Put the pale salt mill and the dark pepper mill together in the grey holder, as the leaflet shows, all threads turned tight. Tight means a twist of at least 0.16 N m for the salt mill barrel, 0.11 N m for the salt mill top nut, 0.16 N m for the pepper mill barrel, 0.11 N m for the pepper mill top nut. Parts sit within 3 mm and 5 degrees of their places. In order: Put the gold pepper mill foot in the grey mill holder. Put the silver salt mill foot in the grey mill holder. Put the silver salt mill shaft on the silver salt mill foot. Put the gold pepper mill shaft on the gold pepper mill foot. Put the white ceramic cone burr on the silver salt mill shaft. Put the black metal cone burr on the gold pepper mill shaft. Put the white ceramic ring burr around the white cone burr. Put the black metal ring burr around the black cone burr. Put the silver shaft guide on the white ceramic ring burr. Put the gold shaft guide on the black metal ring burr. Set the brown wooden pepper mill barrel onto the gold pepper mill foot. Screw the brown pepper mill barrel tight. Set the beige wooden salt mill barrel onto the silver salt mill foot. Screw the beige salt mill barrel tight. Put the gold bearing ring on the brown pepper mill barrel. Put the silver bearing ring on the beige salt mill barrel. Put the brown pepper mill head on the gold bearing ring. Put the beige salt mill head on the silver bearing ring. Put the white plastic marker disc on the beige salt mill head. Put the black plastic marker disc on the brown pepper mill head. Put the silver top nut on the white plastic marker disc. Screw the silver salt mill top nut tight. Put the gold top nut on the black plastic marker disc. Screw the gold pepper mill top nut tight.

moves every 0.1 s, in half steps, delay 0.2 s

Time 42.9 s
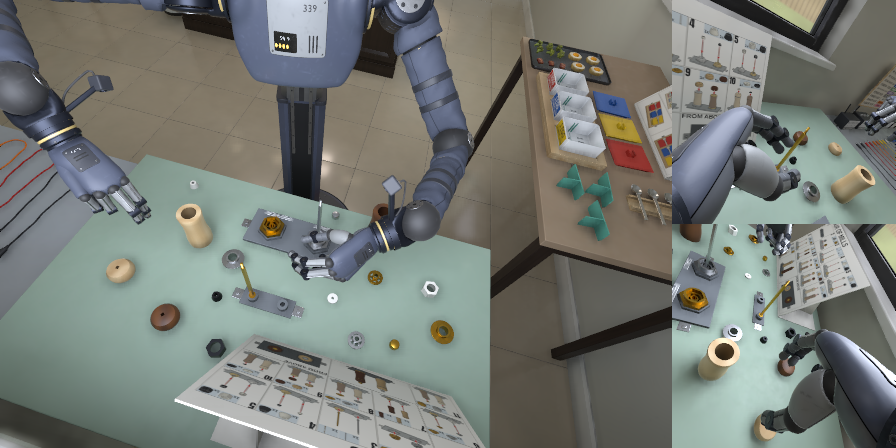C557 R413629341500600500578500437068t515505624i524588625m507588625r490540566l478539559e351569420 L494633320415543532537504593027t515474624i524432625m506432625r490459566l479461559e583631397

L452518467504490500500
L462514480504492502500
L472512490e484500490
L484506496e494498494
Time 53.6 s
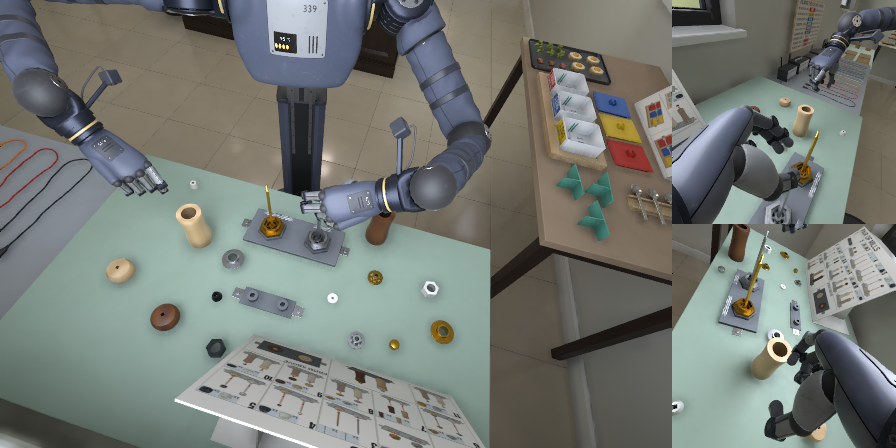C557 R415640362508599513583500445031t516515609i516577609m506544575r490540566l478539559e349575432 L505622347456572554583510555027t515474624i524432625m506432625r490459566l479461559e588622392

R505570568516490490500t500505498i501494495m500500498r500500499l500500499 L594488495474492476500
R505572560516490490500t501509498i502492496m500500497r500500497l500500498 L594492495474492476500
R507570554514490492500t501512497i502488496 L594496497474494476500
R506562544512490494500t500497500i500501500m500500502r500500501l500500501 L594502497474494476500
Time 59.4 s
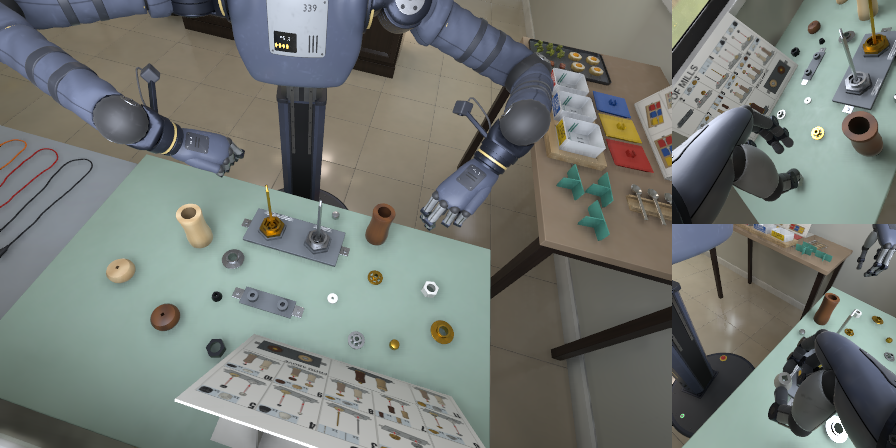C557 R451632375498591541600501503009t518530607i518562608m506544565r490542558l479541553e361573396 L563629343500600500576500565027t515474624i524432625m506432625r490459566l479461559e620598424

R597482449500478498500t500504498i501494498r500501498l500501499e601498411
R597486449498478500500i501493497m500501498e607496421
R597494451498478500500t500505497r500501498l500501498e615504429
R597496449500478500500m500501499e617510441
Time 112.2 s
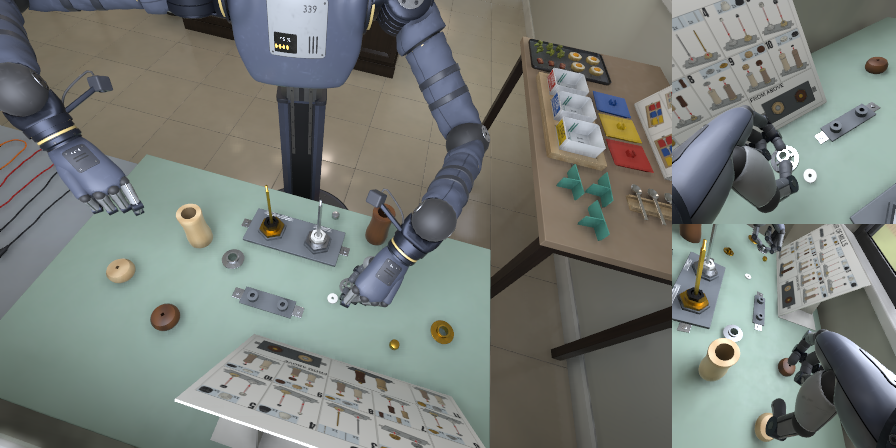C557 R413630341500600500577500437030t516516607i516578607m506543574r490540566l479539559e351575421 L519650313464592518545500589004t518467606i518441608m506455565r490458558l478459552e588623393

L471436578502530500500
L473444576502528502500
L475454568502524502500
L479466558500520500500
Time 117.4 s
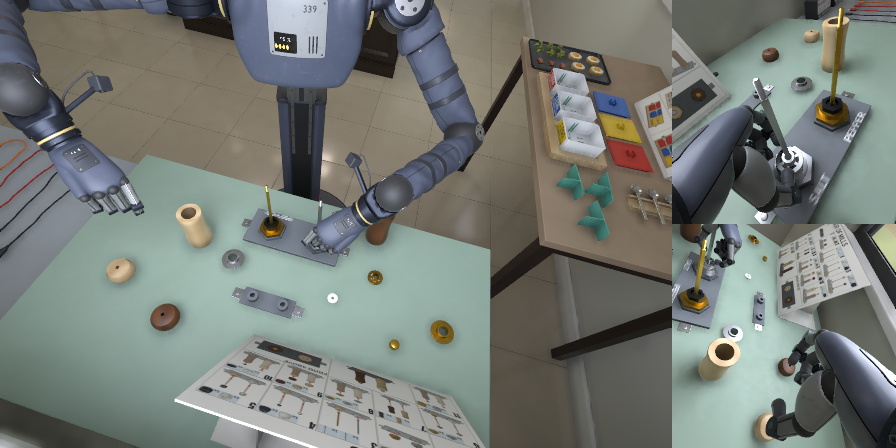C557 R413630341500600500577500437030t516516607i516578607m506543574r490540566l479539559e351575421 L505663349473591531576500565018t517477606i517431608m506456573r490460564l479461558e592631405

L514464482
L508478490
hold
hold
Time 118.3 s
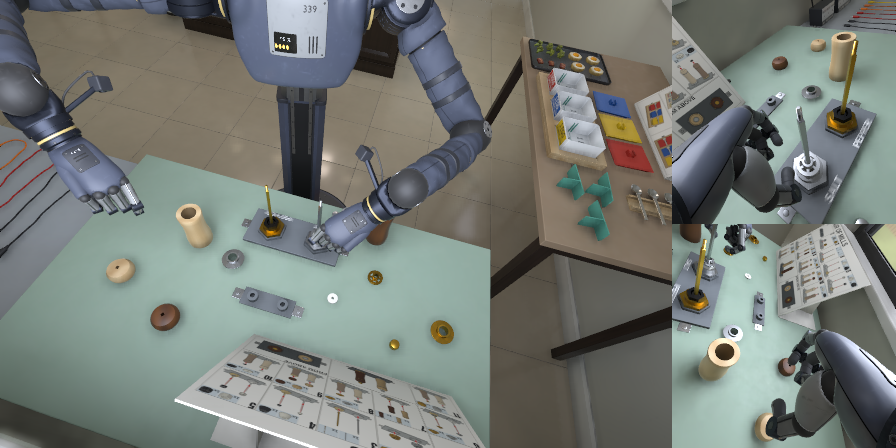C557 R413630341500600500577500437030t516516607i516578607m506543574r490540566l479539559e351575421 L508654345473591531576500565017t517476606i517431608m506457574r490460566l479461560e594625401

Le526444480
Le522444480
Le518444480
Le514446482
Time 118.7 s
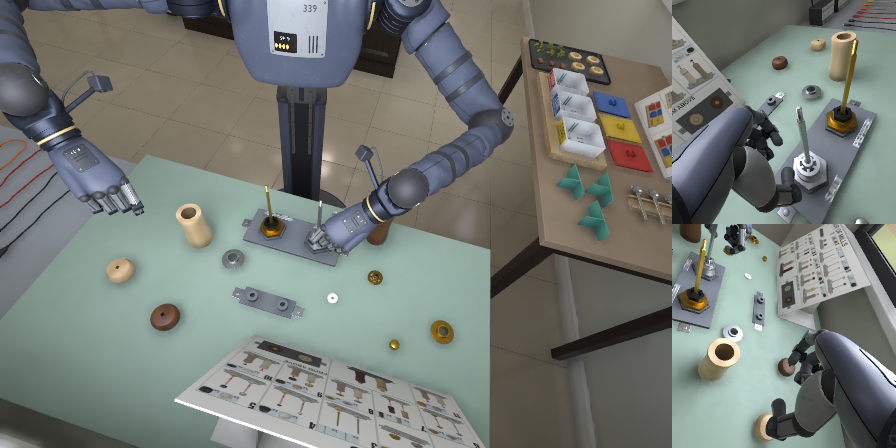C557 R413630341500600500577500437030t516516607i516578607m506543574r490540566l479539559e351575421 L508654345474591531576500565017t517476606i517431608m506457574r490460566l479461560e600614397

Le510448482
Le508448482
Le504448480
Le502450482
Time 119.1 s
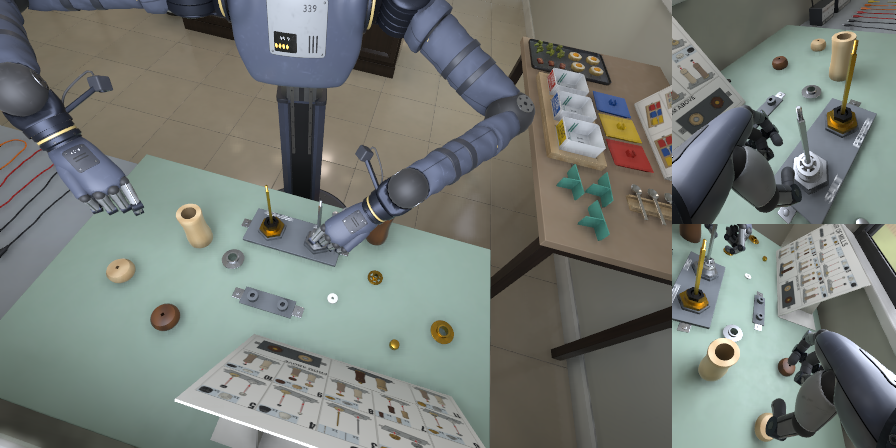C557 R413630341500600500577500437030t516516607i516578607m506543574r490540566l479539559e351575421 L508654345473591531576500565017t517476606i517431608m506457574r490460566l479461560e603602393

Le500448482
Le498454484
hold
hold
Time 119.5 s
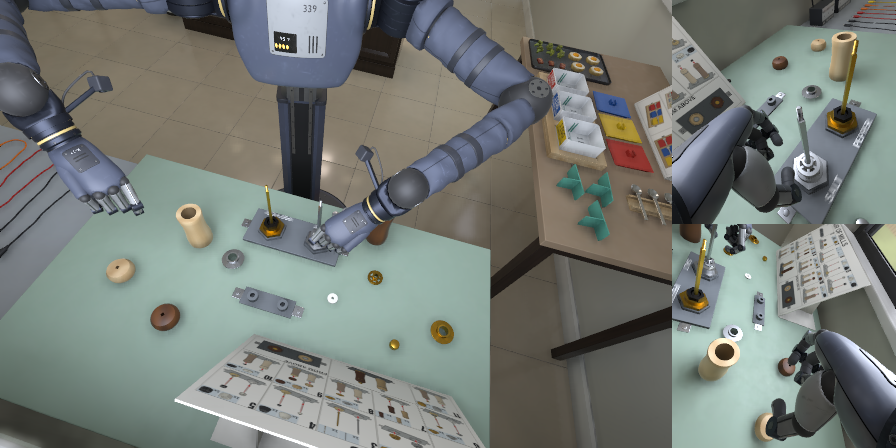C557 R413630341500600500577500437030t516516607i516578607m506543574r490540566l479539559e351575421 L508654345473591531576500565017t517476606i517431608m506457574r490460566l479461560e604591389

hold
L514492490500504500500t500502500i500498500
L530488480500508500500t499504500i499496500
L548494469500514500500
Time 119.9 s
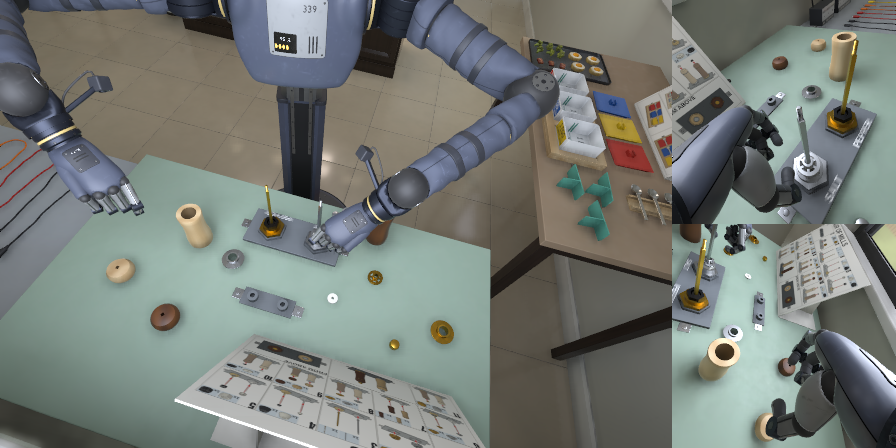C557 R413630341500600500577500437030t516516607i516578607m506543574r490540566l479539559e351575421 L508654345473591531576500565017t517476606i517431608m506457574r490460566l479461560e603588388

L562506459500518500500
L573520451500520500500e494516498
L575532451500522500500
L570540455500522500500
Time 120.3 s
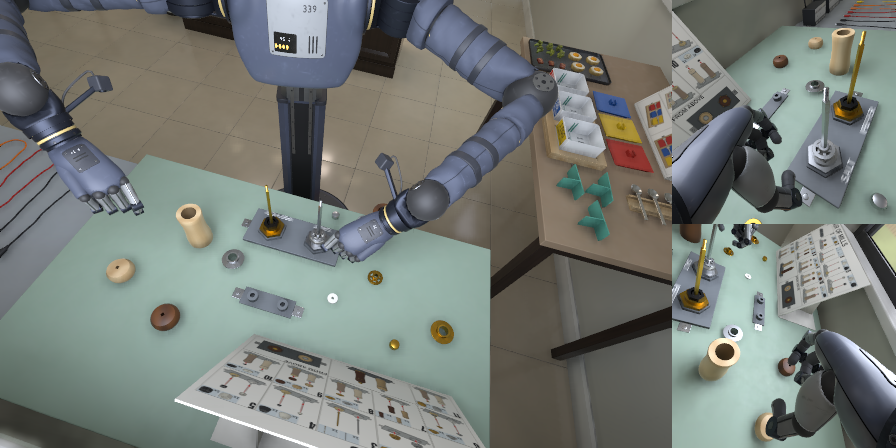C557 R413630341500600500577500437030t516516607i516578607m506543574r490540566l479539559e351575421 L516653340476591533581500559022t516479606i516427608m506457574r490460566l479461560e604590389

L564546461500522500500
L554546469498518500500
L542542478498514498500
L528536488500512498500
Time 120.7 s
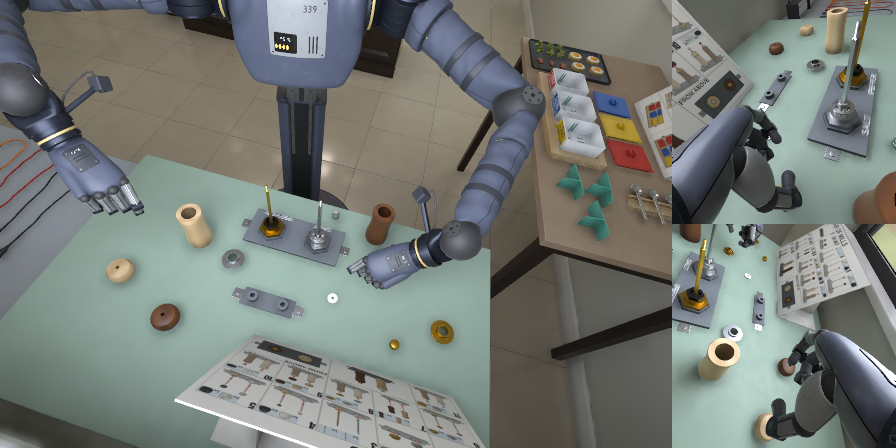C557 R413630341500600500577500437030t516516607i516578607m506543574r490540566l479539559e351575421 L533661329482591537590500544023t516480606i516427608m506457574r490460566l479461560e600596386

L516528496500508500500
L506516498500504500500
L502506500
hold
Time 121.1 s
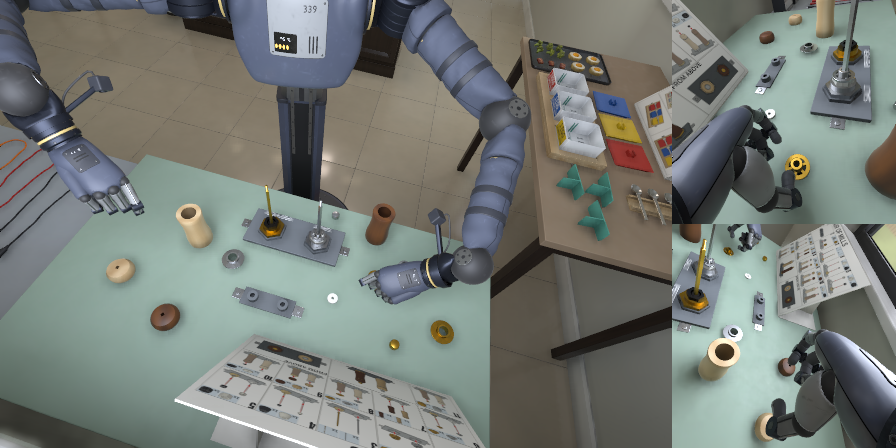C557 R413630341500600500577500437030t516516607i516578607m506543574r490540566l479539559e351575421 L540669326485591538593500536023t516480606i516427608m506457574r490460566l479461560e595601384

hold
L498510504t501496500i501505500
L496522510t501495500
L496530512i501505500e498506502
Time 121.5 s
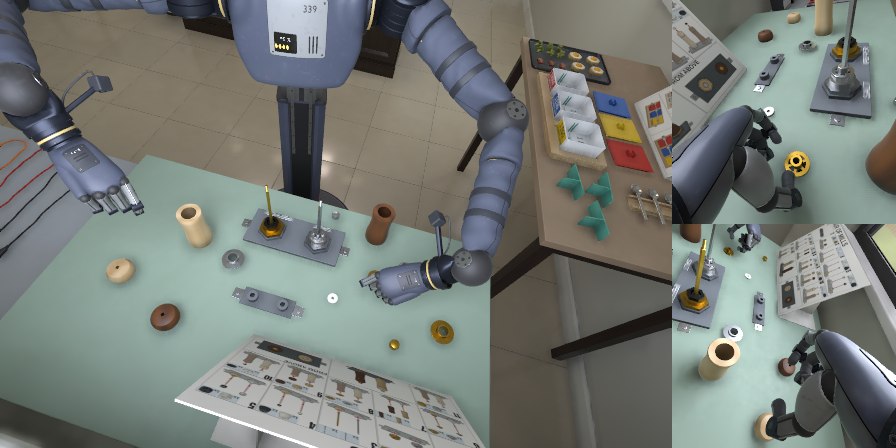C557 R413630341500600500577500437030t516516607i516578607m506543574r490540566l479539559e351575421 L540670326485591538593500536023t516480606i516427608m506457574r490460566l479461560e595601384

L496528512t500497500i500503500
L496522510
L498518508t500499500
L500508504t500501499i501503499
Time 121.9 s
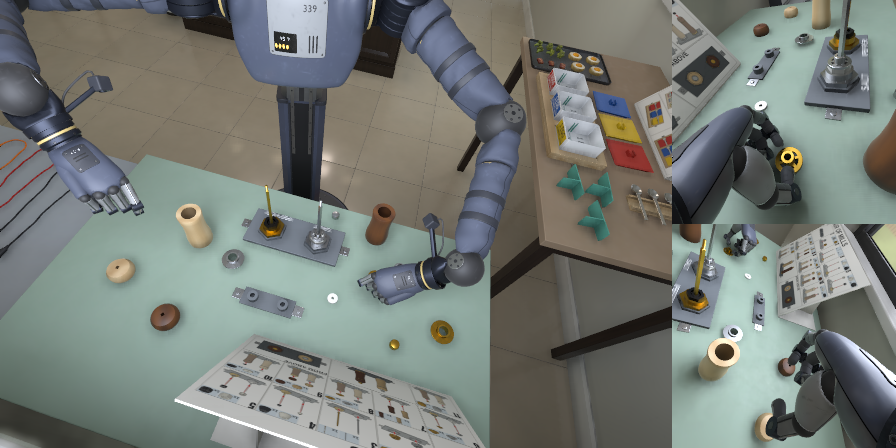C557 R413630341500600500577500437030t516516607i516578607m506543574r490540566l479539559e351575421 L539676329485591538593500536015t517474607i517433608m506457574r490460566l479461560e594602384

L500502502t500499500i500500499
Li500502499
Li499499500
hold
hold
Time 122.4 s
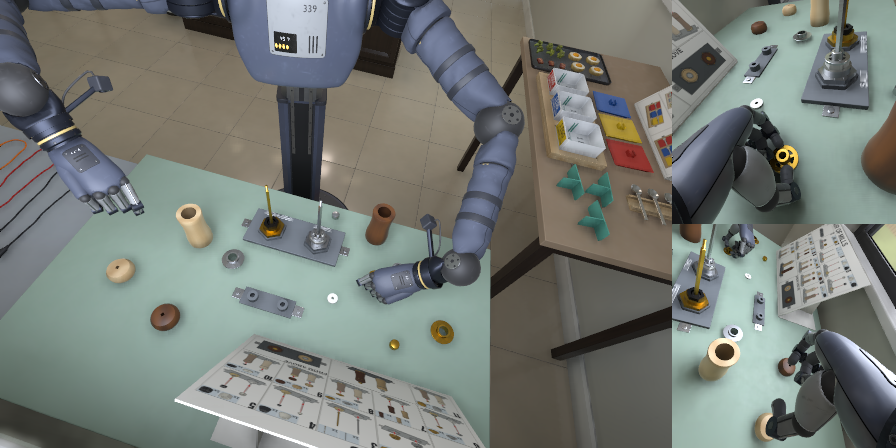C557 R413630341500600500577500437030t516516607i516578607m506543574r490540566l479539559e351575421 L539678329485591538593500536012t517473606i517434607m506457574r490460566l479461560e594604385

Lt500495500i500504500
hold
Li500505500
Li500505500
Lt500499500
Lt500501500i500501500
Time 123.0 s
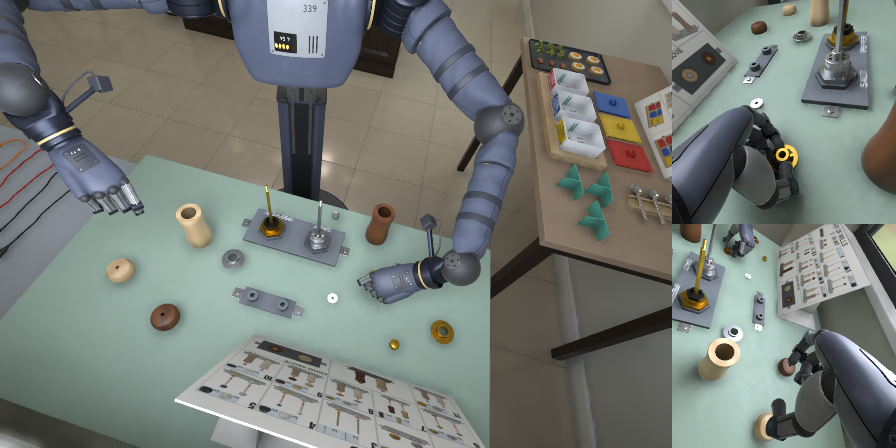C557 R413630341500600500577500437030t516516607i516578607m506543574r490540566l479539559e351575421 L539677329485591538593500536006t517468606i518437607m506457574r490460566l479461560e594604385

Lt500500499i500501499
Lt501498498i501504498m500500497r500500498l500500497
Lt501496498r500500497
Lt500499499i500502499m500500497l501500497
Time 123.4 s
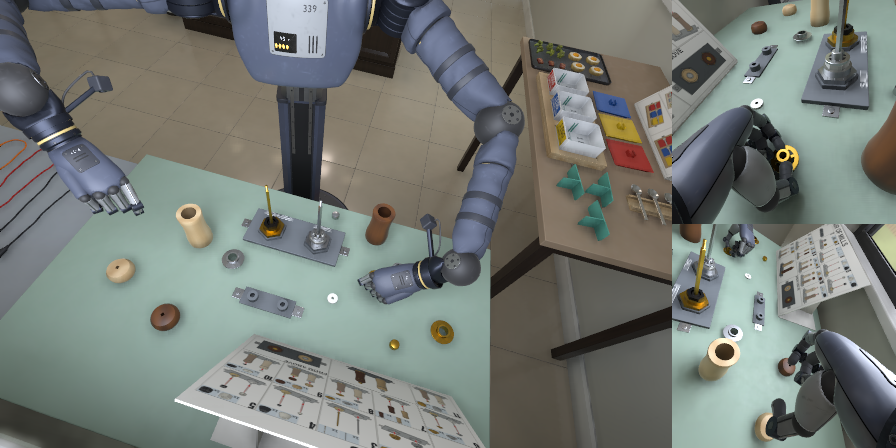C557 R413630341500600500577500437030t516516607i516578607m506543574r490540566l479539559e351575421 L539677329485591538593500536006t517469606i518439608m506457574r490460566l479461560e594604385

Lt499498500i500503499m500500497r500500497l501500498
Lm500500497r500500497l500500498
Lt500498500m500500497
Lr499499498l500499499
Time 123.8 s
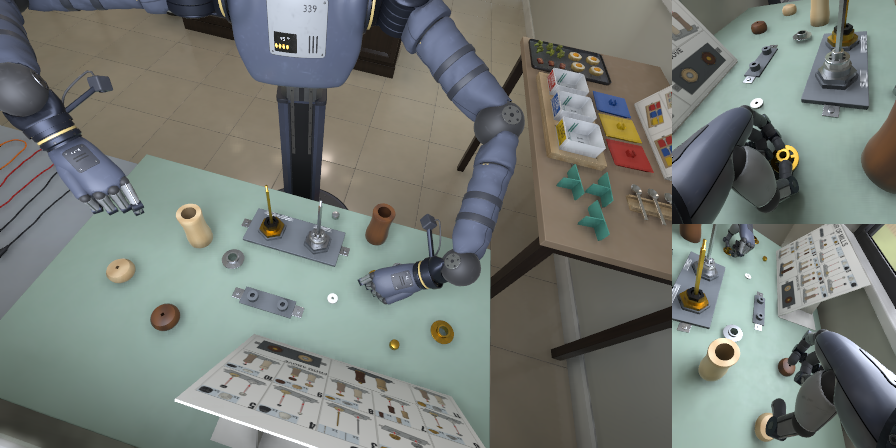C557 R413630341500600500577500437030t516516607i516578607m506543574r490540566l479539559e351575421 L539678329485591538593500536005t518468605i518440607m506457570r491460562l479461556e594604385

hold
L498496500
L496484498
L488470494498504500500
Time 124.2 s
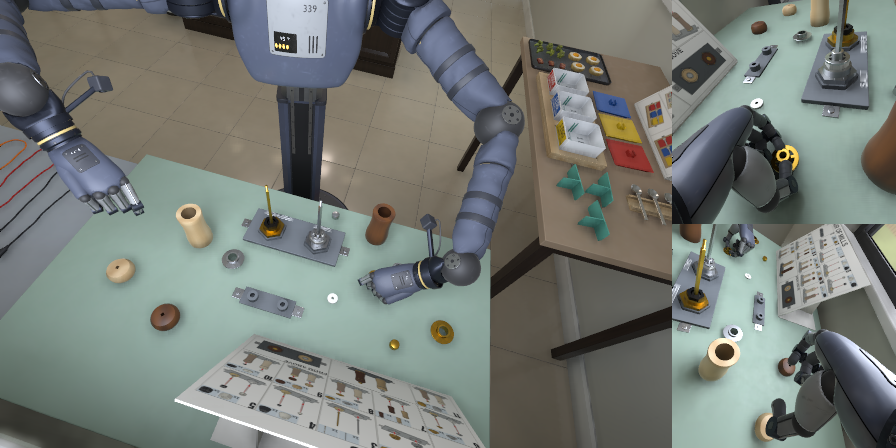C557 R413630341500600500577500437030t516516607i516578607m506543574r490540566l479539559e351575421 L539677329485591538593500536004t517468606i518440608m507457567r490459560l479460554e594604385

L470458488498508500500
L448448487500510500500
L432438491502512500500
L422432501502514500500e474468470
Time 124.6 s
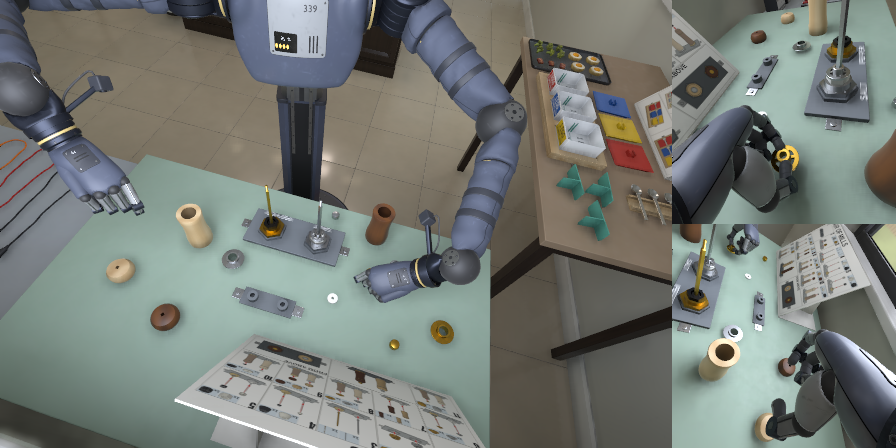C557 R413630341500600500577500437030t516516607i516578607m506543574r490540566l479539559e351575421 L535671328487592538595500532004t517468606i518440608m507457567r490459560l479460554e594602383

L418430507500516500500
L416432513500516500500
L416434521500516500500
L416434525500514500500e468470474
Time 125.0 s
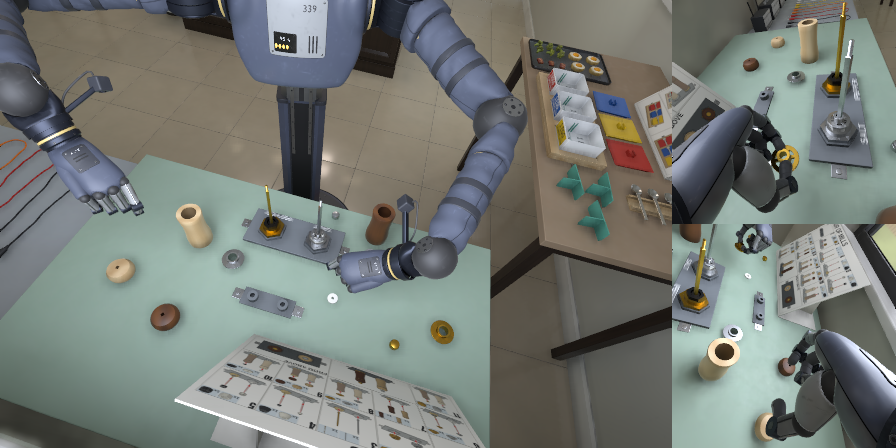C557 R413630341500600500577500437030t516516607i516578607m506543574r490540566l479539559e351575421 L518656328491591540598500522004t517468606i518440608m507457567r490459560l479460554e588596377

L414436527500514500500e464468474
L414440533500516500500e460470474
R500500502 L416442537500516502500e458476476
L418446541502514502500e454476476
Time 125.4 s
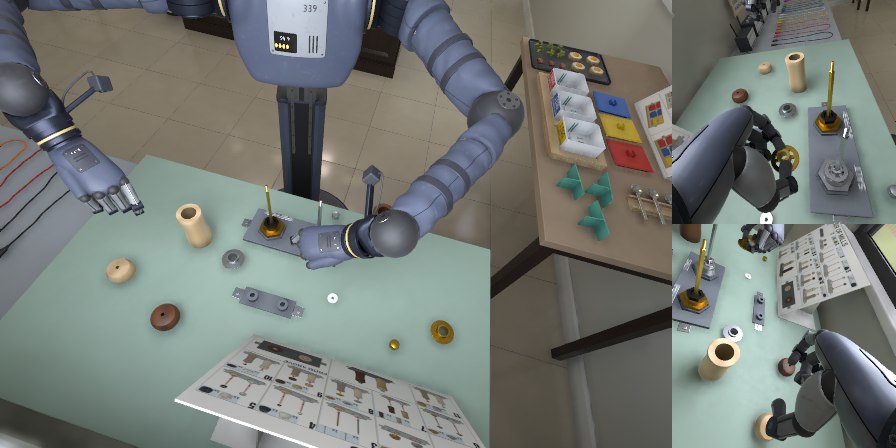C557 R413630341500600500577500437030t516516607i516578607m506543574r490540566l479539559e351575421 L500643333496591540599500511004t517468606i518440608m507457567r490459560l479460554e581590371

L422450547502514500500
L429460549500514500500
L441470547500512500500
L458482546500510500500
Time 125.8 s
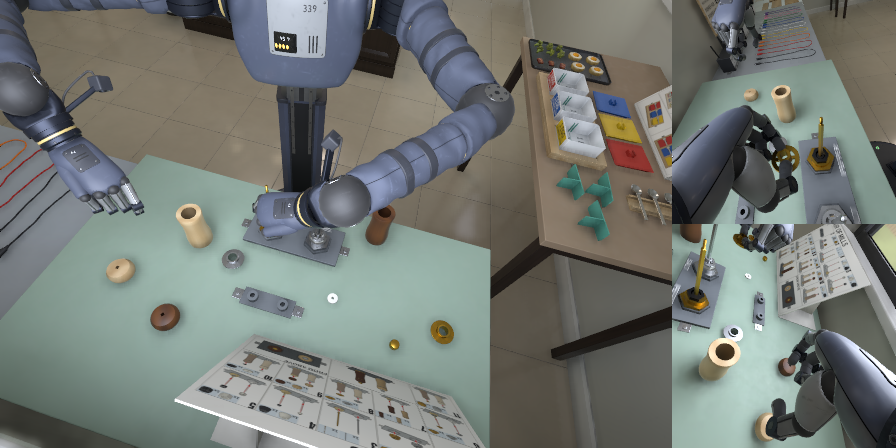C557 R413630341500600500577500437030t516516607i516578607m506543574r490540566l479539559e351575421 L483631343500591541600500500004t517468606i518440608m507457567r490459560l479460554e572584366

L474490538500506502500
L486496528500504502500
L496500514
hold
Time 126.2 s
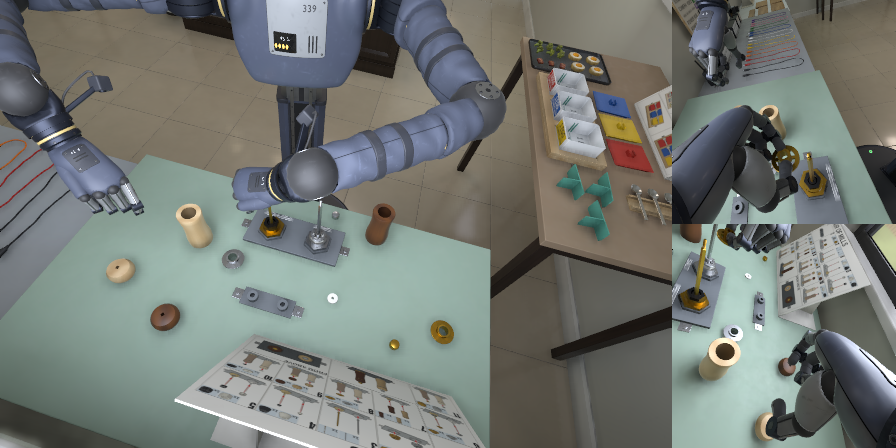C557 R413630341500600500577500437030t516516607i516578607m506543574r490540566l479539559e351575421 L475628351503591541600500493004t517468606i518440608m507457567r490459560l479460554e567583364

hold
hold
L502502516502500500500
L504506532504500500500e514498504
L504514532504500498500
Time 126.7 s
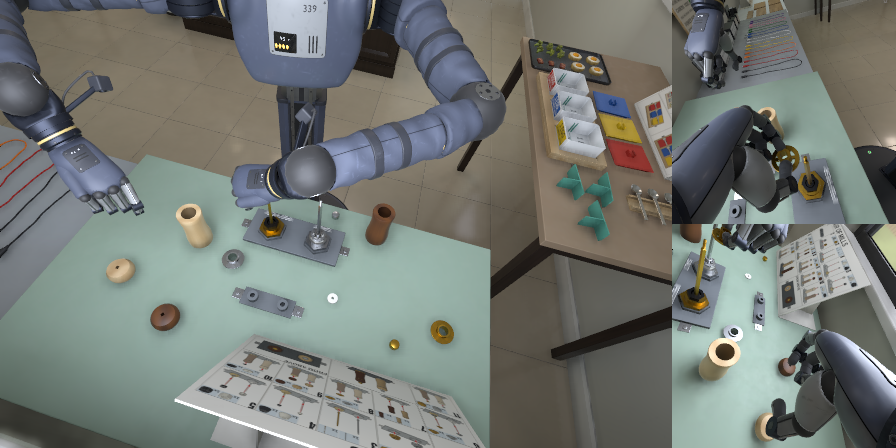C557 R413630341500600500577500437030t516516607i516578607m506543574r490540566l479539559e351575421 L474628352503591541600500493004t517468606i518440608m507457567r490459560l479460554e567583364

L502520522504500498500
L500524512504500500500
L500524502
L502522500
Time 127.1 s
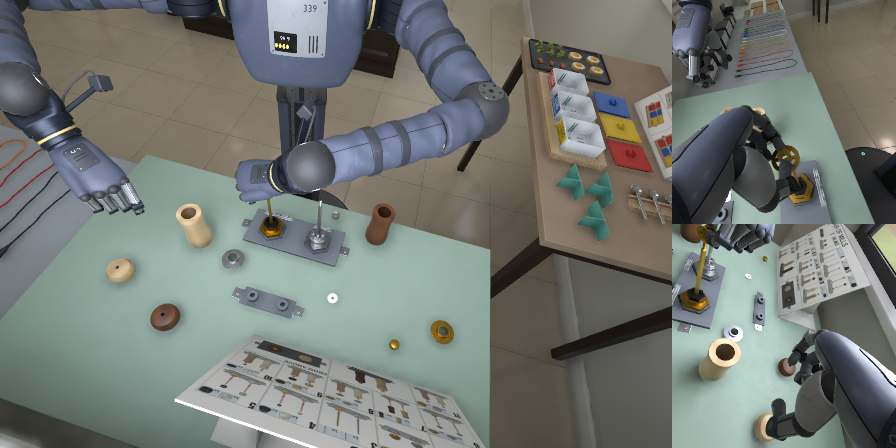C557 R413630341500600500577500437030t516516607i516578607m506543574r490540566l479539559e351575421 L475630358504590543600500492004t517468606i518440608m507457567r490459560l479460554e569583365

L502518500
L500512500
L500508500
L500508502
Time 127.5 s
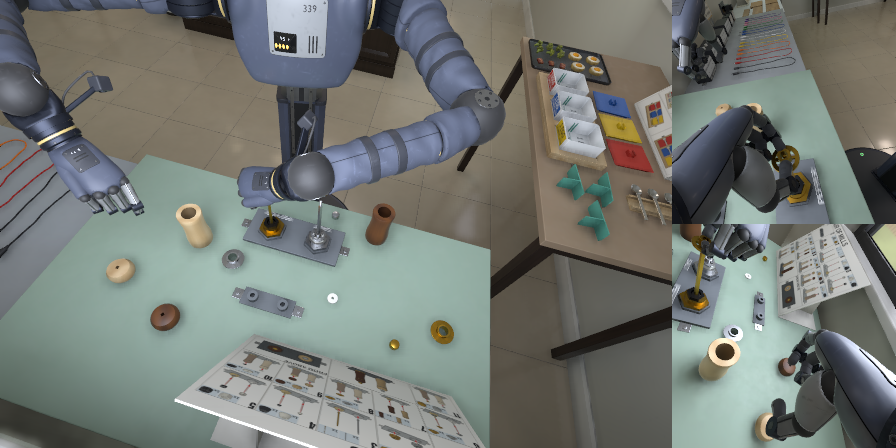C557 R413630341500600500577500437030t516516607i516578607m506543574r490540566l479539559e351575421 L475635359503590544600500493004t517468606i518440608m507457567r490459560l479460554e569586365

hold
L500502500
L500500500
hold
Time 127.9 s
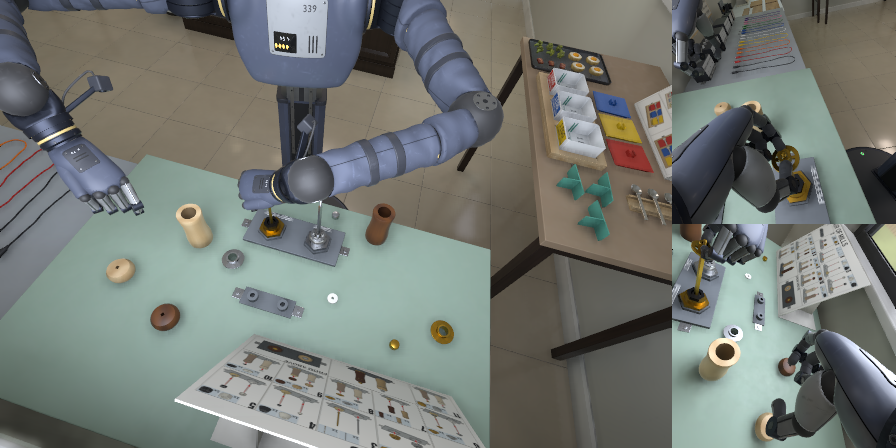C557 R413630341500600500577500437030t516516607i516578607m506543574r490540566l479539559e351575421 L475637359503590544600500493004t517468606i518440608m507457567r490459560l479460554e569587365

hold
L500516500
L500536500
L500554500
L500562500e494526504
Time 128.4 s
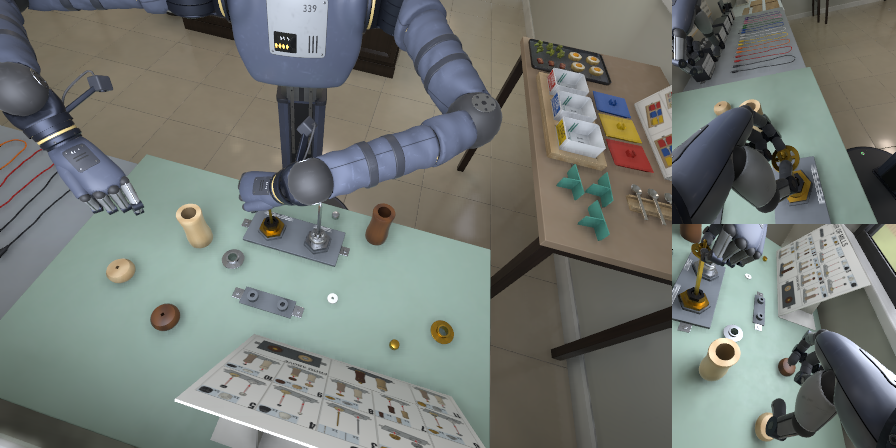C557 R413630341500600500577500437030t516516607i516578607m506543574r490540566l479539559e351575421 L475640359503590544600500493004t517468606i518440608m507457567r490459560l479460554e568588365

L500566500
L500568500
L500566500
L502560500
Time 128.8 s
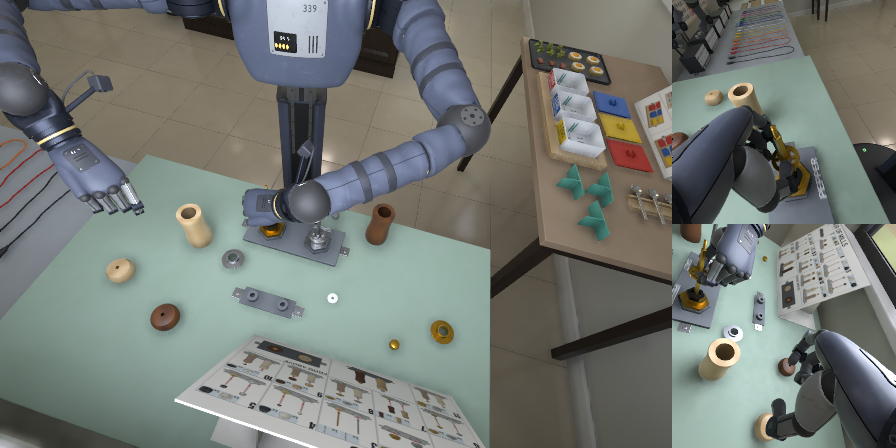C557 R413630341500600500577500437030t516516607i516578607m506543574r490540566l479539559e351575421 L475653359503590544600500492004t517468606i518440608m507457567r490459560l479460554e567594366

L502546502
L500534502e494512502
L500518500
hold
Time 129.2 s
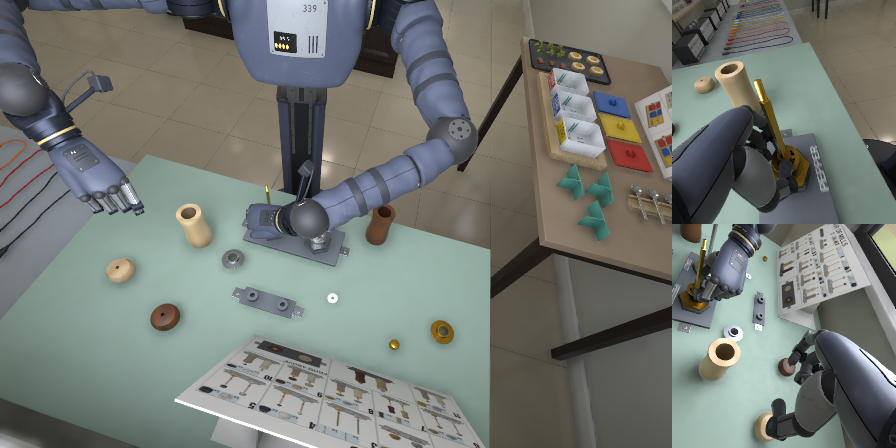C557 R413630341500600500577500437030t516516607i516578607m506543574r490540566l479539559e351575421 L475664359503590544600500492004t517468606i518440608m507457567r490459560l479460554e565602368

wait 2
Lt500499500i500501500
Lt501500500i500501500
Lt500502500i500498500
Lt500503500i500497500
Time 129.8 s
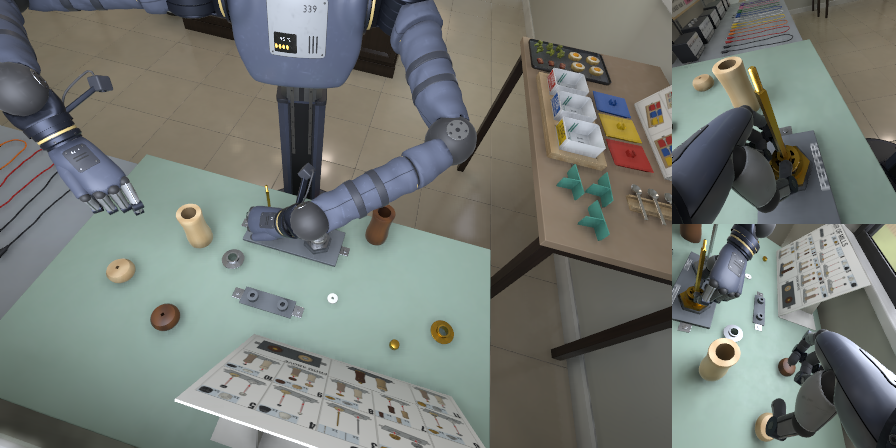C557 R413630341500600500577500437030t516516607i516578607m506543574r490540566l479539559e351575421 L475666359503590544600500493004t518468606i518440608m507457567r490459560l479460554e564602368

L500500500t499504500i499496500
Lt499507501i499492500m500500502r500500502l500500501
Lt499505500m500500504r500501503l500501502
L500498500t500504501m500500505l500502503
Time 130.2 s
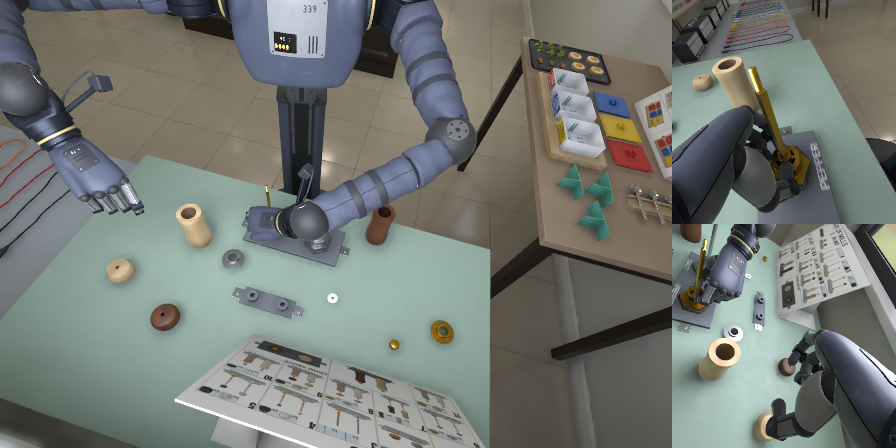C557 R413630341500600500577500437030t516516607i516578607m506543574r490540566l479539559e351575421 L475666359503590544600500493009t518470606i518437608m506457567r490459560l479460554e564602368

L500490494t500502500m500500504r500501503l501501503
L498478486m500500503
L498464476t500500499r500500502l500500502
L498456472r500500502
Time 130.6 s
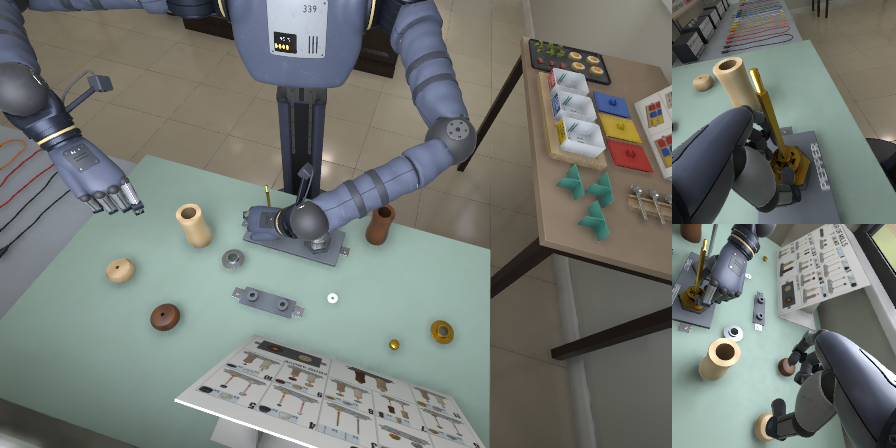C557 R413630341500600500577500437030t516516607i516578607m506543574r490540566l479539559e351575421 L475665358503590544600500493017t517476607i517430608m506457572r490460563l478461557e564602368

L498458472l500500501
L496464476r500499501
L498478486
hold
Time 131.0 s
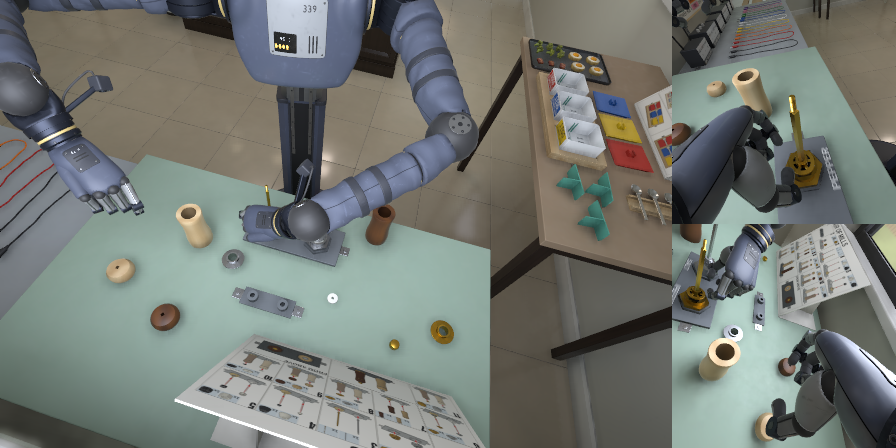C557 R413630341500600500577500437030t516516607i516578607m506543574r490540566l479539559e351575421 L474657353503590544600500493017t517476606i517430608m506457574r490460565l478461559e563598366

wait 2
Lt500502504i500496506m499500505
Lt501511514i500485515m499498521
Lt502523517i502473516m498477542
Lt501531513i503473510m500445545
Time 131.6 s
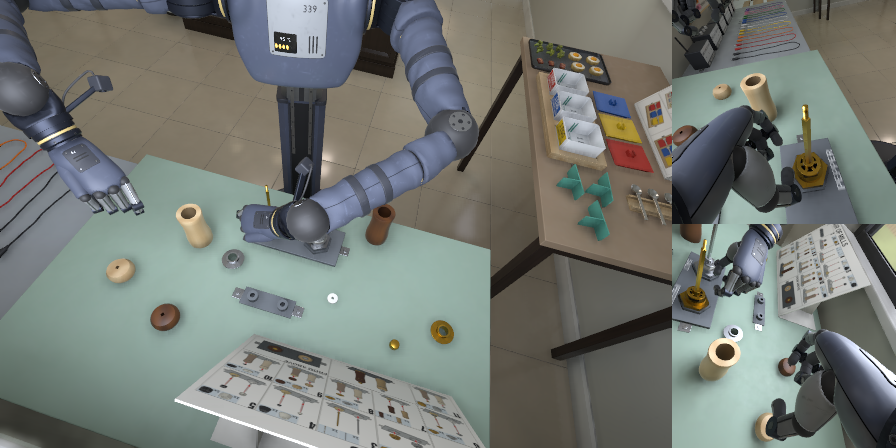C557 R413630341500600500577500437030t516516607i516578607m506543574r490540566l479539559e351575421 L474654351503590544600500493018t517476607i517429609m506457575r490460566l479461559e562597366

Lt500526504i505482503m501446530
Lt497515499i505493500m502462510
Li504496499m501481500
Lt497502499
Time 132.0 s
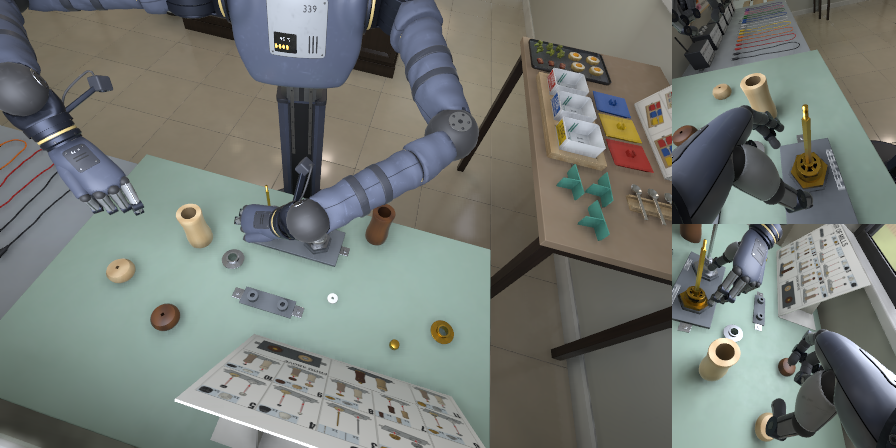C557 R413630341500600500577500437030t516516607i516578607m506543574r490540566l479539559e351575421 L474654351503590544600500493086t518506625i520398625m505413625r490460566l479461559e562597366

hold
hold
hold
hold
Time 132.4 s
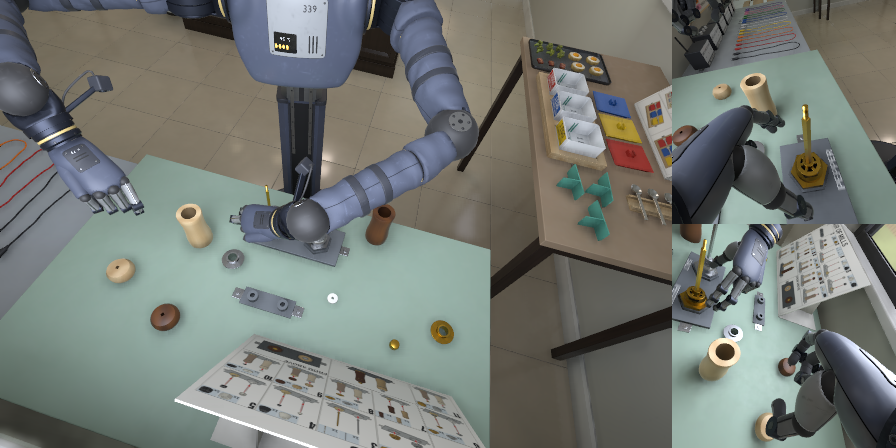C557 R413630341500600500577500437030t516516607i516578607m506543574r490540566l479539559e351575421 L474654351503590544600500493096t515512623i524394624m506394625r490460566l479461559e562597366

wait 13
L510492482496500500500t500489502i500509501m500505500
L524482462492498500500i500515501m500512500e512480498
L543474446490496502500t500490501m500512500e524474500
L561470445488498502500t500494500i500505500m500510500
L581468449484498500500t500495500i500501500
